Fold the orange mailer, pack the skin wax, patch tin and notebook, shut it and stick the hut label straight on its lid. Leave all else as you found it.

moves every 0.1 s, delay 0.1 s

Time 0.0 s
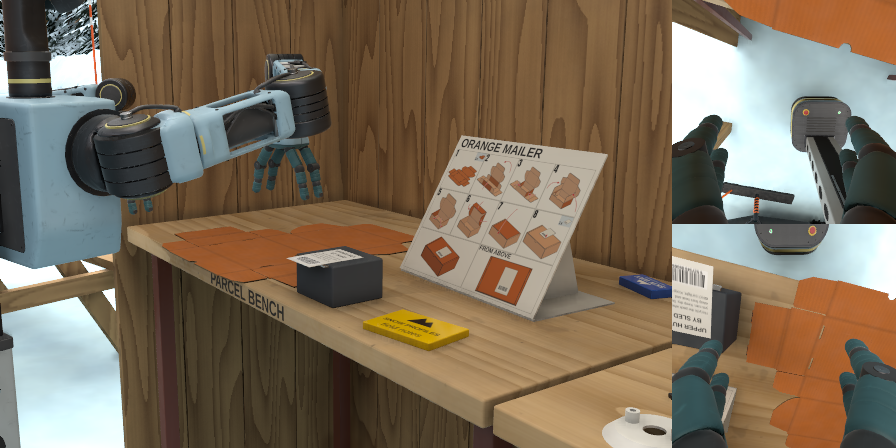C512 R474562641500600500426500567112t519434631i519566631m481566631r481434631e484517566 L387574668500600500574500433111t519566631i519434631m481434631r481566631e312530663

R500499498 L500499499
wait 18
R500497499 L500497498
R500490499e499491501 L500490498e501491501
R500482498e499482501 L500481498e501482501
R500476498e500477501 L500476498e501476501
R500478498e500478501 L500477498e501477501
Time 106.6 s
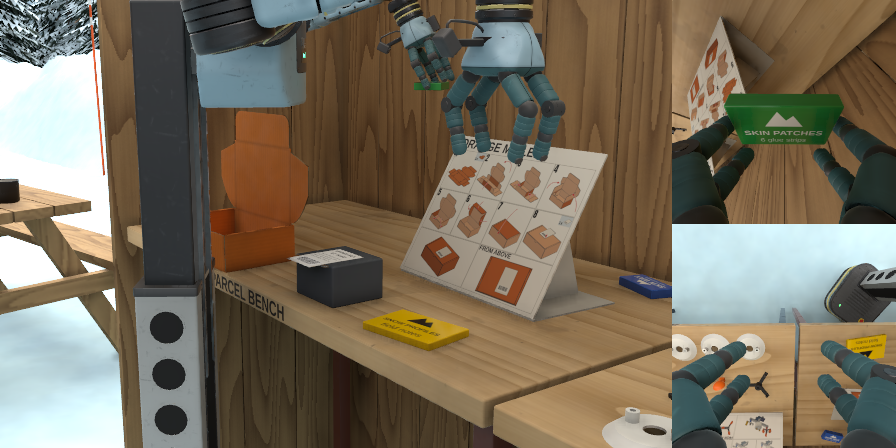C512 R543524476500600501444500583067t519458627i519542628m481542627r481458627e469486481 L552512693543589486531500595085t519551631i519449631m481460632r481540632e464484736

Lt500490500i500515501m500504500r500496500
Lt500488501i500518501m500508500r500492500
Lt500490501i500516501m500505500r500495500
R499499501 Lt500493501i500513501m500499500r500501500
R499499502 Lt500494500i500511501m500495500r500505500
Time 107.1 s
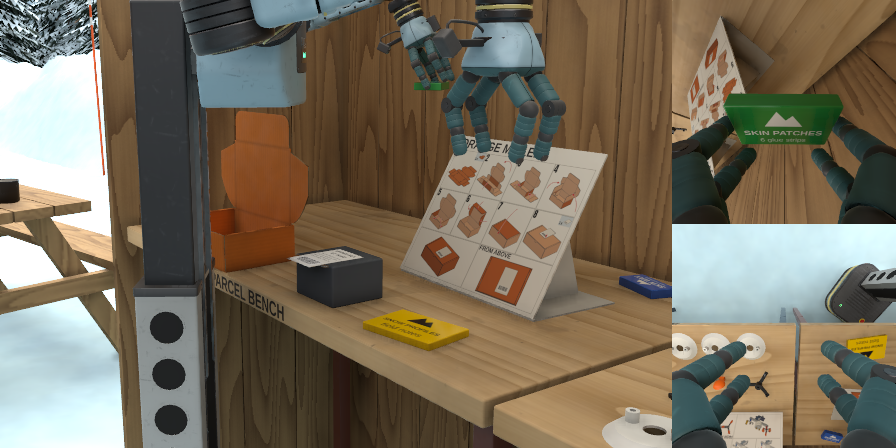C512 R543524476500600500443500582067t519458627i519542628m481542627r481458627e468487481 L552512693543589486531500595085t519550631i519449631m481465632r481536632e464484736

Li500510501m500495500r500505500
Li500511501
Lt500494501i500510501m500498500r500502500
Lt500495501i500508501m500497500r500503500
Lt500496501i500507501m500496500r500504500
Lt500495501i500508501m500498500r500502500
Lt500493501i500512501m500502500r500498500 B500499504
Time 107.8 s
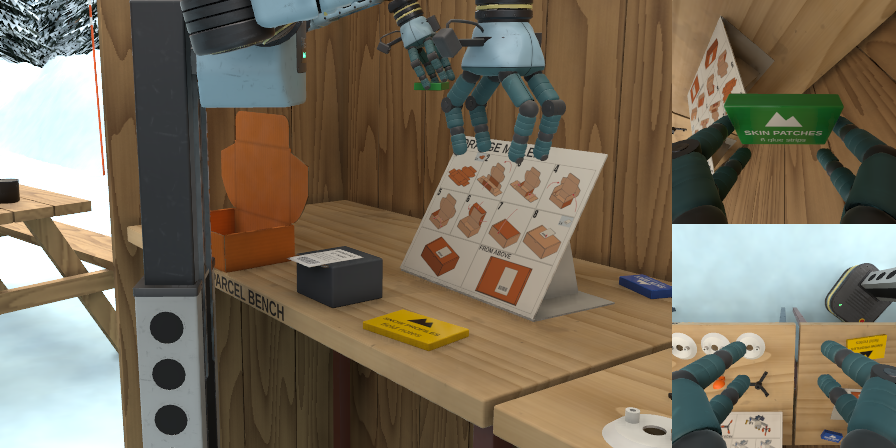C512 R543524476500600500443500582067t519458627i519542628m481542627r481458627e469486481 L552512693543589486531500595086t519551631i519448631m481457632r481543632e464484736

Lt500489501i500517501m500508500r500492500 B500497512
Lt500486500i500522500m500513499r500487499 B499494521
Lt500487500i500521500m500510499r500490499 B499492530
Lt500488500i500520500m500505499r500495499 B499489538
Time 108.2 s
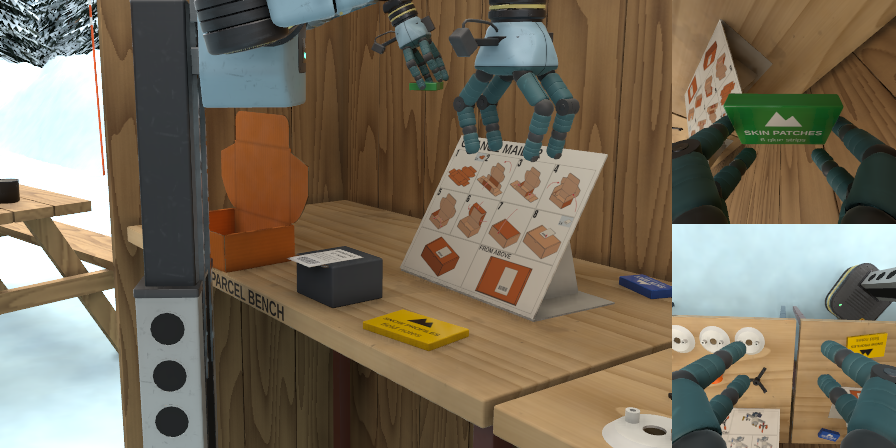C512 R548524478500600500440500580067t519458627i519542628m481542627r481458627e472487481 L549512696543589488527500596084t519549631i519449631m481466632r481535631e460484735

Lt500491500i500517500m500498500r500502500 B499487546
Lt500493501i500513501m500493501r500507501 B499485553
Lt500494501i500510501m500491501r500509501 B499483560
Lt500495500i500508500m500491500r500509500 B499481567
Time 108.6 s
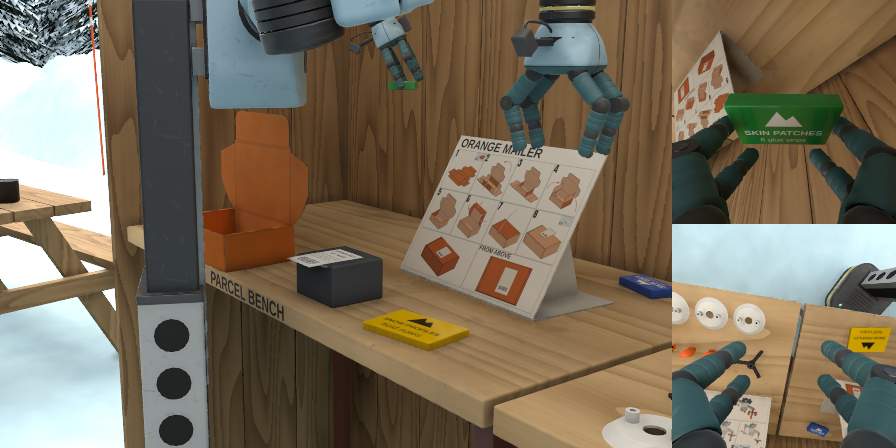C512 R565524487500600500430500571067t519458627i519542628m481542627r481458627e488486479 L536512702545589494514500599085t519550631i519449631m481465632r481536631e444484730

Lt500494501i500509501 B499480572
Lt500493501i500512501m500500499r500501500 B499479577
Li500511501m500501500 B499478581
B499477584
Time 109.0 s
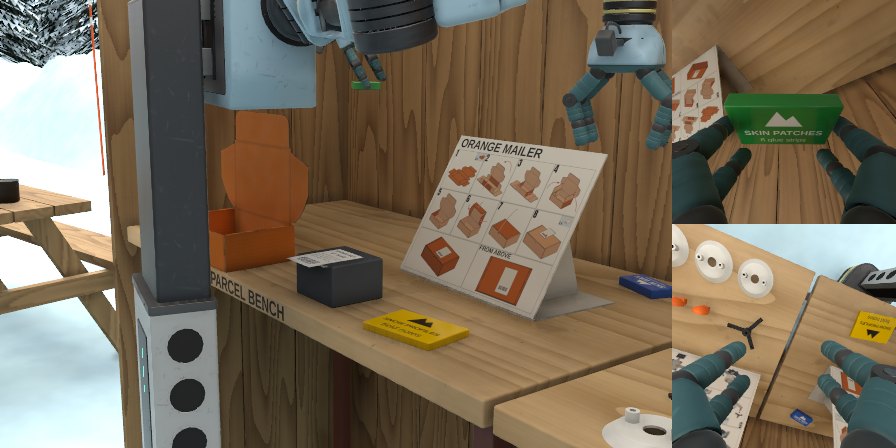C512 R588524504500600500416500555067t519458627i519542628m481542627r481458627e513486481 L514512709545589503493500600085t519550631i519449631m481459631r481542631e420484718

Lt500492500i500513501m500503500r500497500 B499476586
Lt500491500i500515501m500503500r500496500 B499475587
Lm500503500 B499475588
Lt500493501i500513501m500501500r500499500 B500476587
